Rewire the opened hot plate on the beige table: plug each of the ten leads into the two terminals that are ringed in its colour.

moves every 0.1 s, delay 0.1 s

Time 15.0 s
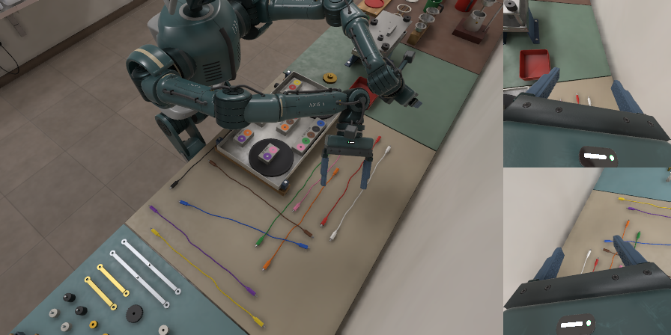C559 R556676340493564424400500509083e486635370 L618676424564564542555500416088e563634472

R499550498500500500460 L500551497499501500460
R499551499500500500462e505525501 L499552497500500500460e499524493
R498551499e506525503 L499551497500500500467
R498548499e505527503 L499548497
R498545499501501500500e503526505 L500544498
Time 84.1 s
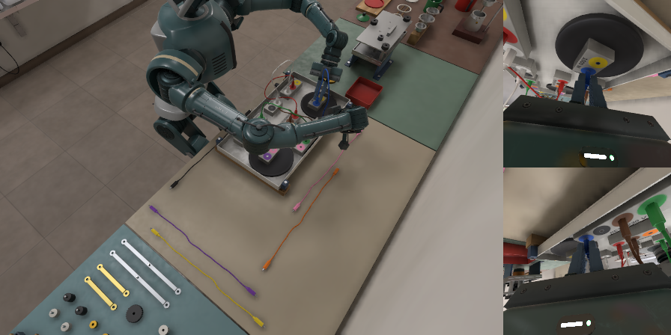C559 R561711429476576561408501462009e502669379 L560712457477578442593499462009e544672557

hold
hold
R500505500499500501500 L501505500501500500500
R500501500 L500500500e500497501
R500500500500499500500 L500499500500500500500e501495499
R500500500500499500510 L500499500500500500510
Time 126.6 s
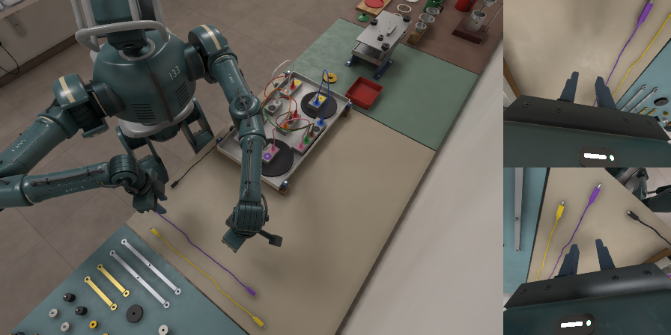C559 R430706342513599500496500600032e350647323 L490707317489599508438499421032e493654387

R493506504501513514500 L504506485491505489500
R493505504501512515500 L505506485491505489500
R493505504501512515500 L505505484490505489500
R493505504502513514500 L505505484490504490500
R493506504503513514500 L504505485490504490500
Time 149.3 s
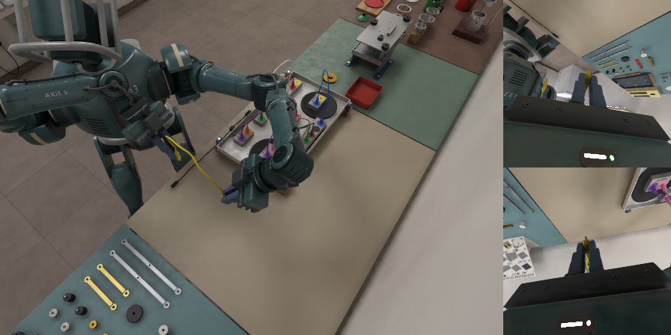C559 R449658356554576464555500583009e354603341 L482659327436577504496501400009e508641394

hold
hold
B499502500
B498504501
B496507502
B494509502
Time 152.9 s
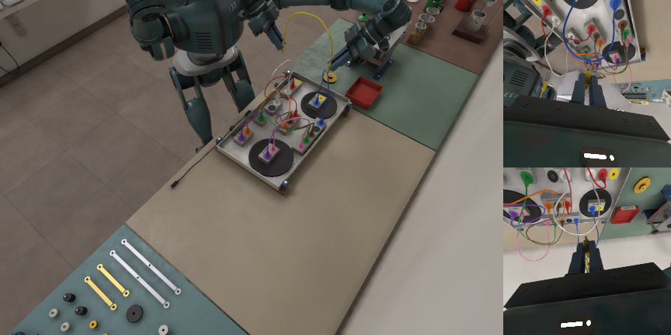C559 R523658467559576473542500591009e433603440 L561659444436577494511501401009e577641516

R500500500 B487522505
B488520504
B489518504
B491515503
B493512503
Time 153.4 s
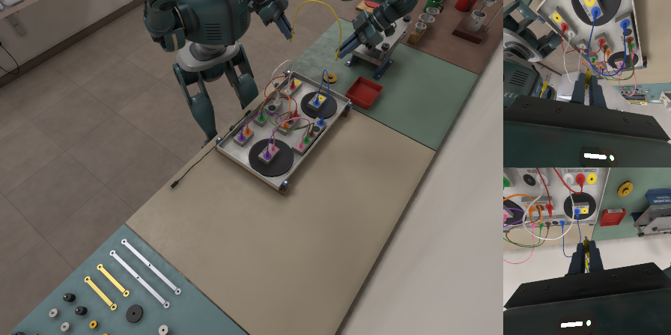C559 R530658479559576474540500591009e439603449 L568659456436577493512501401009e582641527

B494509502
B496507501
B498504501
hold
hold
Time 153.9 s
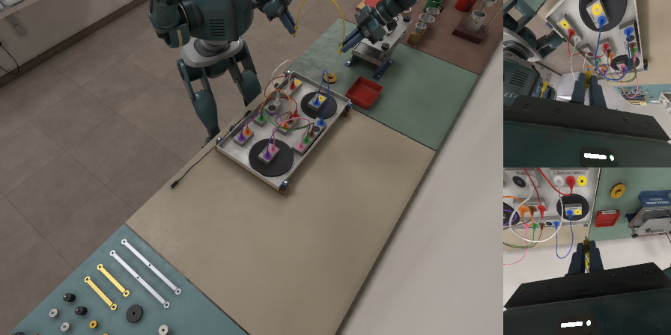C559 R533658485559576474540500592009e442603454 L571659462437577492513501401009e585641533

hold
hold
hold
hold
R500501500 L500501500
R500508500 L501508500499500500500
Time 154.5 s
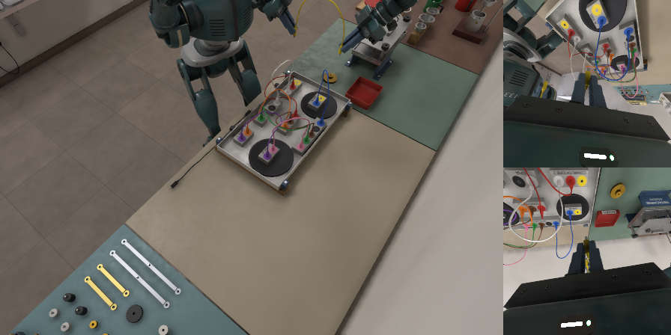C559 R533658485560576474540500592009e442603454 L571659462437577493513501401009e585642533

R501518501 L502518501498500500500
R502532502 L503533501
R502544503501499500500 L504544501
R503549503e520511499 L503550501500500501500e507521511
R503550503e524512502 L502551501e506519510
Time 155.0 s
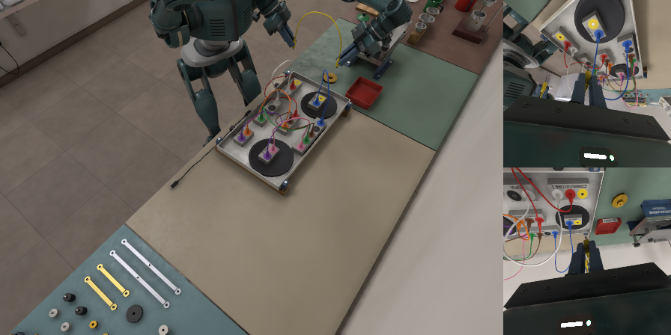C559 R534677485560576475539499592009e449608453 L572678462436576491513500401009e588651538

R505548502e526516501 L500548501e504519508
R508544501500499500500e525520500 L497545500500499500500e503519506
R512536498e522520500 L490537499e502516505
R515528495e519518500 L485528498e501511503
R512519495 L486519498
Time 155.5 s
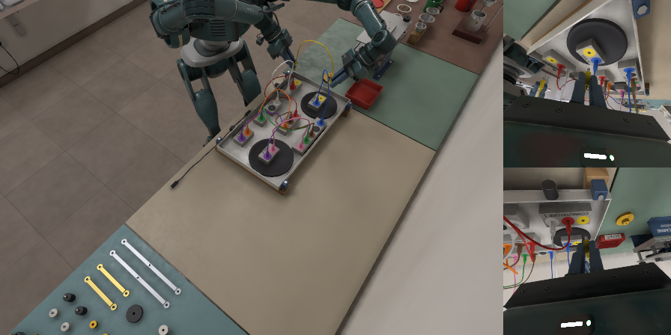C559 R540699485560576476538499592009e462618453 L568701462436576491514500401009e590660540

R508511496 L490511499
R504505498 L495505500
hold
hold
hold
hold
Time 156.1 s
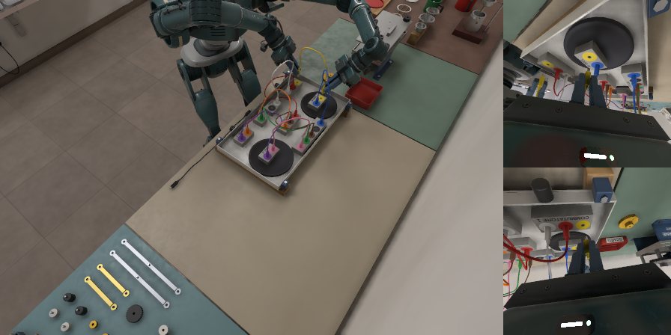C559 R542702484560576476538499592009e464620453 L566704462436576491514500401009e590661540

hold
hold
hold
R501505499 L500504501
R501510498500501500500 L500508501500501501500
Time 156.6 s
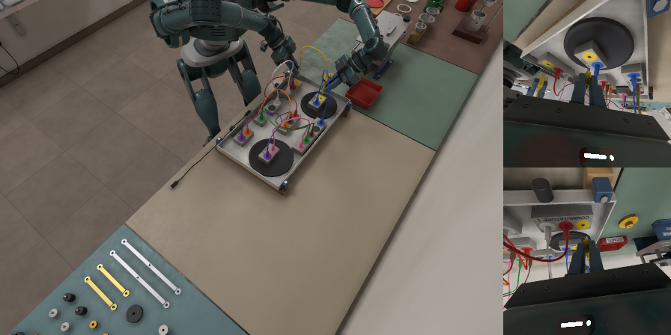C559 R542703483560576475539499592009e465621452 L566704462436576491514500401009e590661541

R500512499 L500510501
R500511500 L500510500
R500509500 L500509500
R500508500 L500508500
R500508500 L500508500
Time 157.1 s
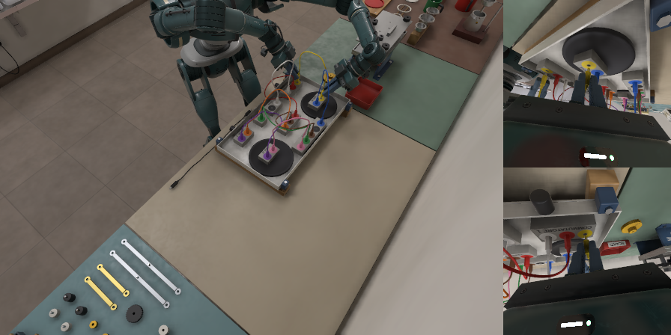C559 R542709483560576475539500592009e467625452 L566709462435576491513500401009e590664540

R500509500e504503502 L500509500
R500512500 L500512500
R500516501 L500516499500500499500
R500514501 L500514499
hold
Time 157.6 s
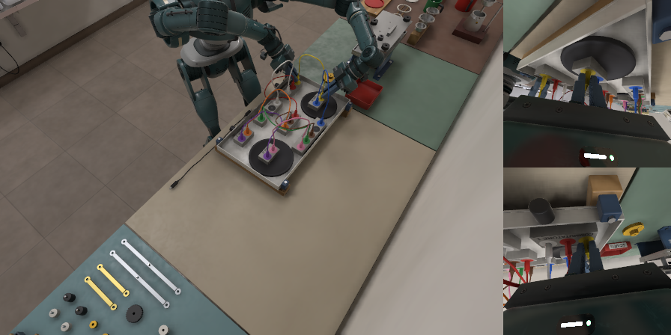C559 R542712483561575473540500592009e469626452 L566712463435576491513499401009e589666540

R500510501
hold
L500509499
R500505500501500501500 L500505499501500500500
R500501500501500500500 L500501499
R500500500 L500500500500500500500
R500499500500500500510 L500500500499500500510
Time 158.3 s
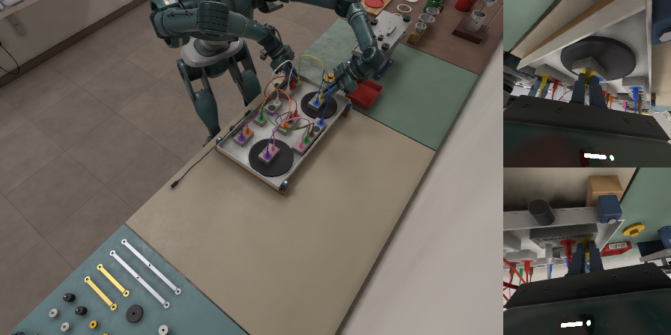C559 R542712483561575474540500592009e469627452 L566712463435575491513500401009e590666540

R500499500500500500507 L500500500500500500507
hold
hold
R500500501 L501499500
R496495502 L504494500
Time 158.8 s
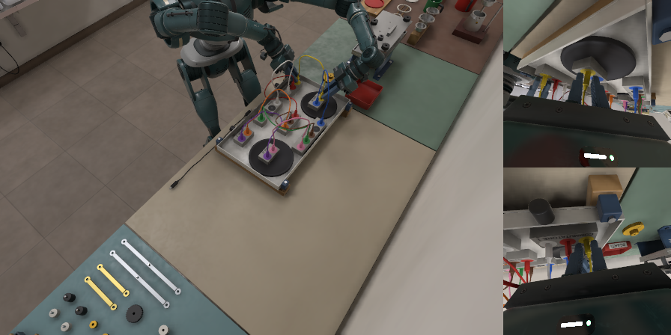C559 R542711483561575474540500592016e469626452 L566712463435575491513500401016e590666540

R491489504 L509489501e500493501
R485482506 L516481502e500490501
R481477508 L521474503e501487498
R482479507 L519468502e499486498
R487482505 L514463502e499486496
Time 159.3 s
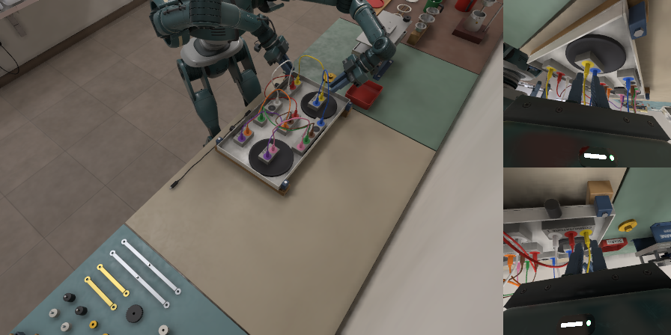C559 R534702487561575474540499592016e462619452 L574700464435575491513500401016e590660540

R493480503500499501500 L508463501500500499500e499485497
R498476501500498502516 L502467501500499498516e499483501
R499465499501497503500 L500472500500497497500e500485501
R499454497501496503500 L499478501501497496500
R497449495501495504500 L496479502501497495500
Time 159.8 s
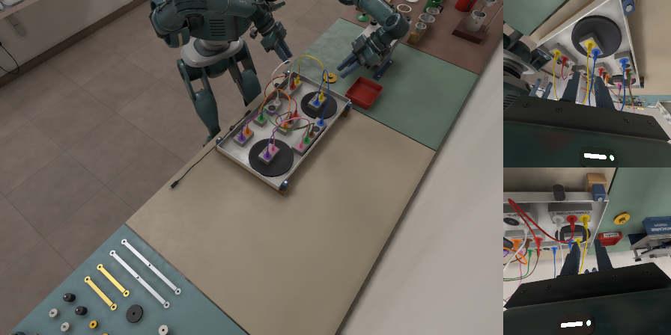C559 R532684487560577477536500593032e451610451 L576683464438578490516499401032e589652540

R493452492502494505500 L493478504501496495500
R487457484502492506500 L488474507501494493500
R480465476502490508500 L482472510502493491500
R474475470502488510500 L477474513503491489500e499480516
R470486466501486512500 L473478514504490488500e498480515
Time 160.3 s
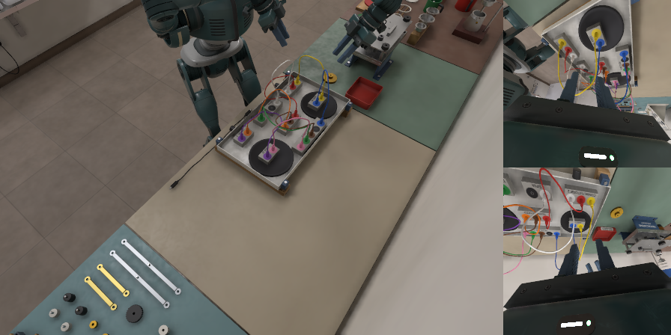C559 R525663479553584489522499598032e436609444 L569670468451586486526499403032e590646545

R469497465501485512500 L472483515504490488500e497482511
R469504465501485512500 L472488515505490489500e496482507
R469511465500485513500 L472494515506490489500
R469517464498486513500e482517489 L471499515506490488500
R469520463498486513500e483516491 L471505515506490488500
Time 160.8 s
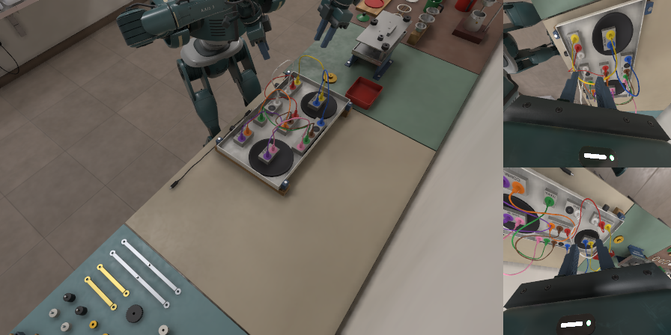C559 R505665457531595503491500600032e418623432 L552663477477597488546500411032e587634550

R469519465498485512500e485516493 L471509515506490489500
R469519465497485512500e486515494 L472512515507489489500
R469519464496485512500e488512495 L472514515508489489500
R468520464495485512500 L471514515509490490500
R469519465495486512500 L471514515509490491500
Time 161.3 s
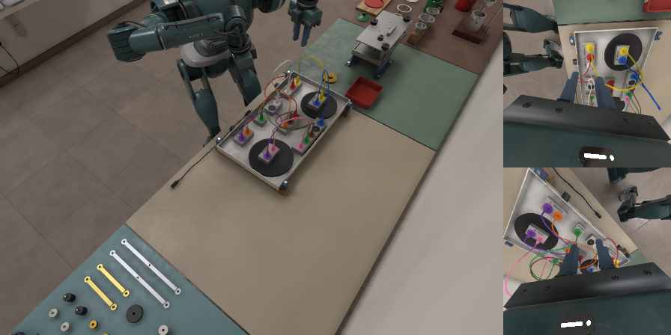C559 R488676437508600503463500593032e410631429 L536670485500600499562500422032e581625543

R469519464494486512500 L471515515509489490500
R469519464493485511500 L471515515509489490500
R469519464493485510500e486507500 L471515515509490491500
R469518465493485510500e486506501 L472514515510490492500e474486473
R469518465492485510500e485508501 L472514515510489492500
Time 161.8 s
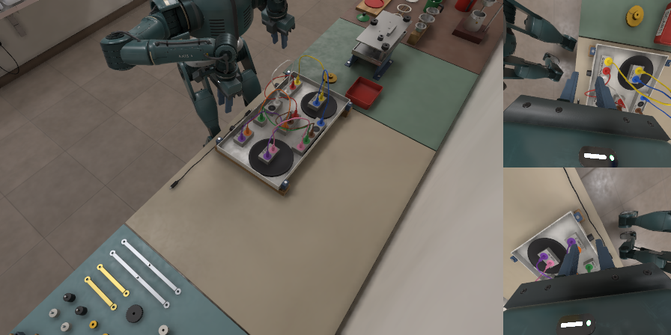C559 R472686419490599492441500581032e404636428 L521677492515598516575500434032e572618531

R471518466492486509500e485509501 L472514514510490493500
R478514474493489506500e487508501 L478511511508492495500
R485510483495492504500e490506501 L485507507505495497500
R492505492e495502501 L493504504503497498500
R498501497499499501500
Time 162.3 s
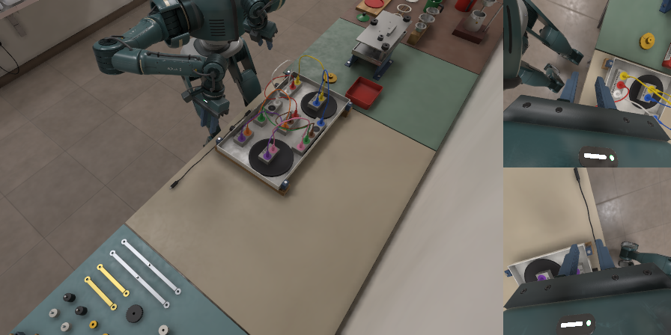C559 R459694405480595478426500567032e396640429 L509683498522592534584500446032e559614517

L500500500
hold
B501499499
B505495496
B512489489
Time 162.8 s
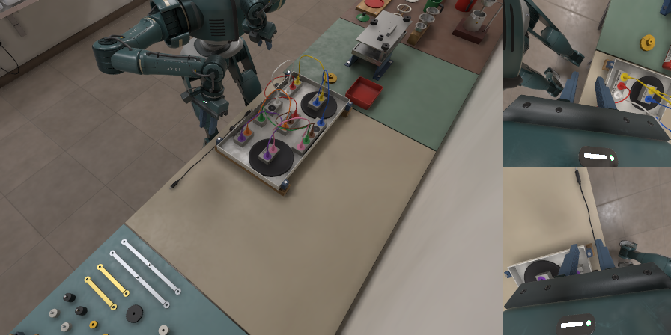C559 R459693404480595477426501567032e396640428 L509683497522592534584500446032e558614515

B520481480
B527474474
B531470470
B532468469
B531469470
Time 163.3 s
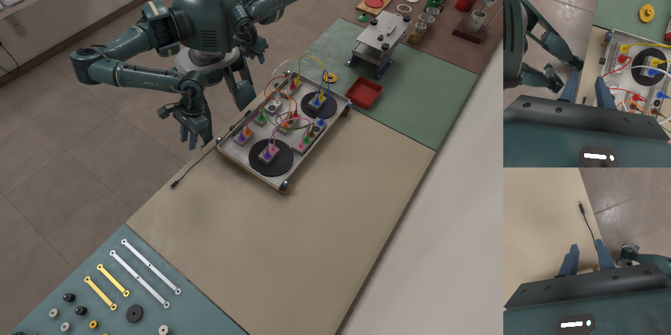C559 R443693387478595479432501573032e384640418 L501683475525592532579500439032e553614493

B528473473
R500500501 B522479478
B514486486
B506495494
hold
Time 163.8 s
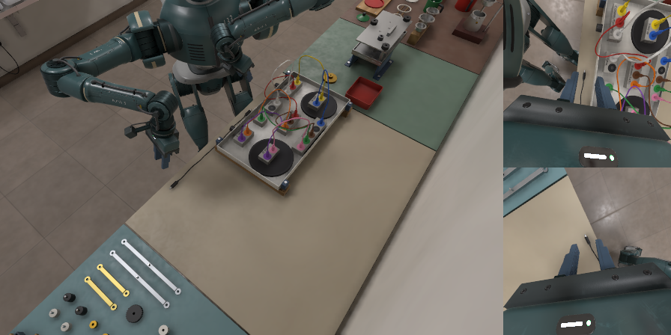C559 R426694372477595481438500579032e368640407 L491683455527591530574500432032e543614466

hold
hold
hold
hold
hold
R500505500 L500507500
